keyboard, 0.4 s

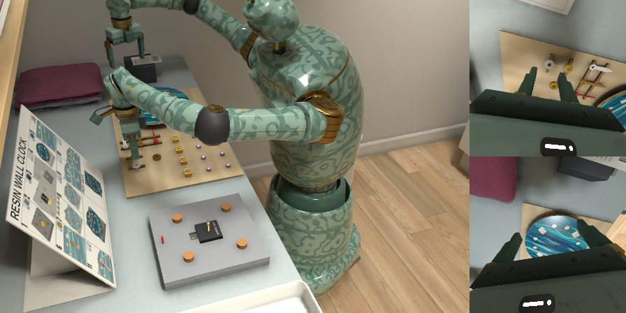R -376 660 1440, -1 100 -1, 72 1 69, 110. L -284 743 1013, 2 100 -1, -31 1 95, 42. Base. Camera 820, 0 60 80, 100 -1 0

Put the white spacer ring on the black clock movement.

L> a2 f23 w2
